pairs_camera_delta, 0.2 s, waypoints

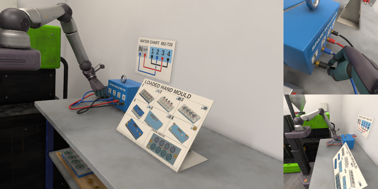R -255 19 1485, 15 85 51, 60 33 -73, 0, tips 11 40 123, 19 54 126, 7 44 64, -10 41 57, -22 41 52. Base. Camera 464, 11 -96 -24

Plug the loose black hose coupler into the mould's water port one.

position x=+12 y=-6 z=+16 rotation rx=+0.7 ry=-0.1 rz=-0.3 thumb thumb_x=+7 thumb_y=+26 thumb_z=-12 index index_x=+3 index_y=-31 index_z=-16 middle middle_x=+0 middle_y=+1 middle_z=-1 ring ring_x=-1 ring_y=+1 ring_z=+0 little little_x=+0 little_y=+1 little_z=-1 | base forward=+0 left=+0 turn_left=+0.0
